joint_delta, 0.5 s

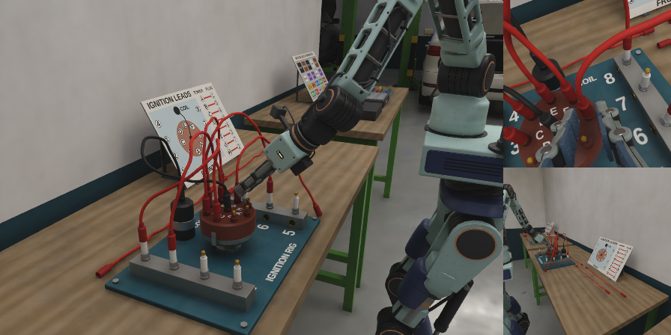R joints -71 41 -10 105 -67 39 129, 445 405 972, 70 -9 -71, -14 -99 -1, 24. Torso joints 417. Base. Camera 93 1140 1328, 39 -85 -36, -91 -42 0

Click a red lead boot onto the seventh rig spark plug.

R525328573637612489366500 B500500500
